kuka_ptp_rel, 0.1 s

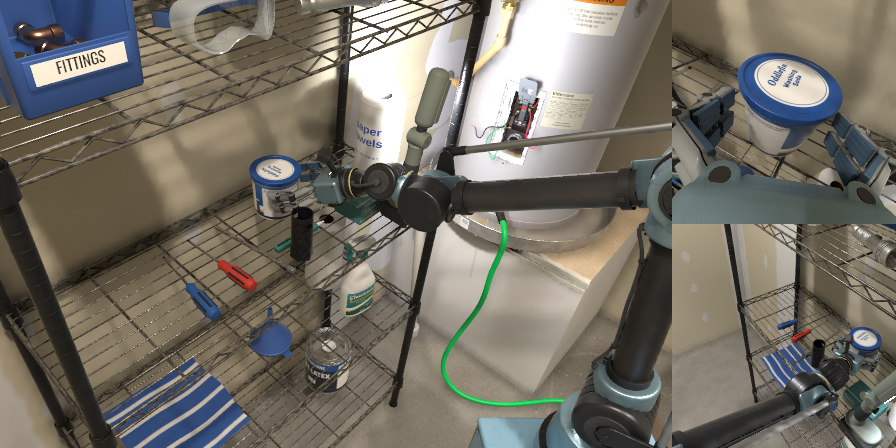R joints -53 8 118 -155 -25 -28, 693 657 68, 40 83 -38, 90 -43 0, 120. Camera -315 607 802, 77 -5 -64, -2 -100 6

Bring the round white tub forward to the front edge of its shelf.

PTP_REL {A1 -0.17, A2 1.06, A3 0.41, A4 -0.35, A5 0.06, A6 0.38}
GRIP(119.1)
